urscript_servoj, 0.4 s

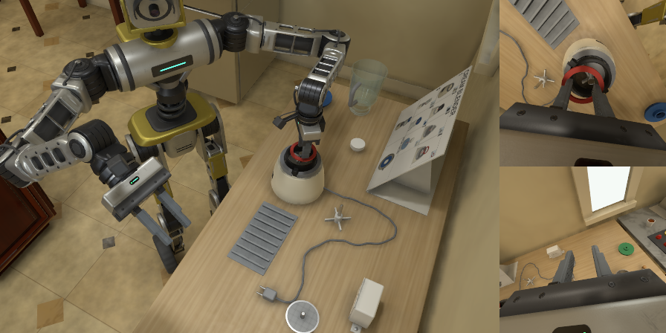R joints 89 44 -56 90 -113 67 21, 626 -197 444, 80 32 -51, 37 -93 0, 34. L joints 75 58 -69 113 -93 100 -59, 403 250 191, -1 -1 -100, -93 38 0, 37. Torso joints 481. Base. Camera 1006 -251 1047, -56 30 -77, 49 87 -1
servoj([1.5532, 0.7761, -0.9787, 1.5698, -1.9674, 1.1748, 0.3733]) # right
rq_move(177) # right
servoj([1.3153, 1.0199, -1.2082, 1.9762, -1.6273, 1.7521, -1.0316]) # left
rq_move(169) # left
set_torso([0.481])
set_base([0.000, 0.000, 0.0000])

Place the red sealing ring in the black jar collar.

servoj([1.5533, 0.7760, -0.9791, 1.5698, -1.9683, 1.1752, 0.3740]) # right
servoj([1.2460, 1.0816, -1.2278, 2.0431, -1.6672, 1.6869, -1.0292]) # left
rq_move(155) # left
set_base([0.000, 0.000, -0.0001])
